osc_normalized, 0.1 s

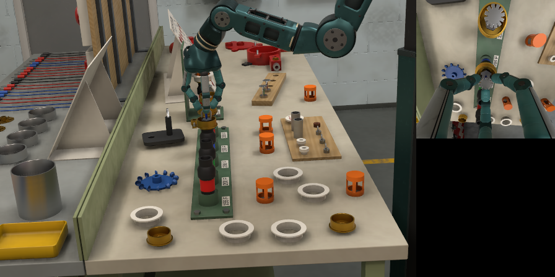R 380 -356 175, 0 0 -100, -50 87 0, 25, tips 0 -20 153, 19 11 153, -18 11 153. Base. Camera 1244 934 668, -52 -78 -35, -81 58 -7

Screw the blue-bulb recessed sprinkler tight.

[-0.002, 0.002, 0.001, 0.000, 0.006, -0.313, 0.86, 0.000, 0.006, -0.004, -0.004, -0.003, -0.011, 0.013, -0.007, -0.006, 0.000, 0.000, 0.000]
